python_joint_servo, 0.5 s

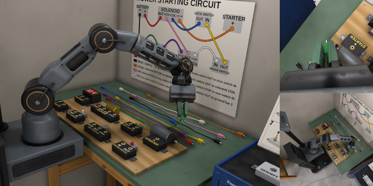R joints 27 41 76 -41 78 -61, 468 -341 1007, -43 -50 -75, -75 66 -1, 12. Torso joints 492. Base. Camera -314 -972 1448, 62 70 -35, 76 -65 4
arm.servo_j([0.469, 0.712, 1.330, -0.709, 1.367, -1.073])
arm.gripper.move(0.012)
torso.move(0.492)
base.move(0.000, 0.000, 0.000)

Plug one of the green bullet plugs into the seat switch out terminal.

arm.servo_j([0.414, 0.384, 1.747, -0.267, 1.320, -0.612])
arm.gripper.move(0.000)
